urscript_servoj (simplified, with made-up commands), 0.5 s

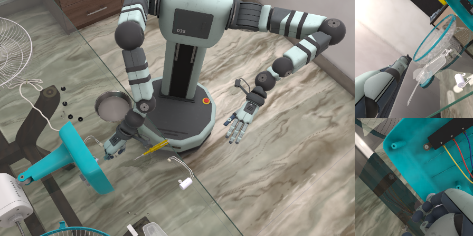R joints 112 -2 21 81 47 -2 39, 596 -205 7, 1 1 -100, 67 -74 0, 9, tips 14 24 90, 15 55 91, 5 37 62, -8 34 56. L joints 140 69 35 133 22 25 -65, 495 208 171, 36 -15 -92, -85 35 -39, 24, tips 47 -87 62, 23 -122 80, 4 -125 90, -15 -121 82. Torso joints 637. Camera 1059 -27 1133, -51 3 -86, -13 99 11
right: servoj([1.9551, -0.0360, 0.3647, 1.4174, 0.8158, -0.0334, 0.6880])
right: rq_move(225)
right: set_thumb([0.014, 0.024, 0.090])
right: set_index([0.015, 0.055, 0.091])
right: set_middle([0.005, 0.037, 0.062])
right: set_ring([-0.008, 0.034, 0.056])
left: servoj([2.4429, 1.1976, 0.6112, 2.3140, 0.3805, 0.4374, -1.1273])
left: rq_move(179)
left: set_thumb([0.047, -0.087, 0.062])
left: set_index([0.023, -0.122, 0.080])
left: set_middle([0.004, -0.125, 0.090])
left: set_ring([-0.015, -0.121, 0.082])
set_torso([0.637])

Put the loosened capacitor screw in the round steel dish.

right: servoj([1.9385, -0.0384, 0.3616, 1.4117, 0.8128, -0.0223, 0.6933])
right: rq_move(226)
right: set_index([0.015, 0.054, 0.092])
right: set_middle([0.005, 0.036, 0.062])
left: rq_move(177)
left: set_thumb([0.047, -0.087, 0.063])
left: set_middle([0.004, -0.129, 0.085])
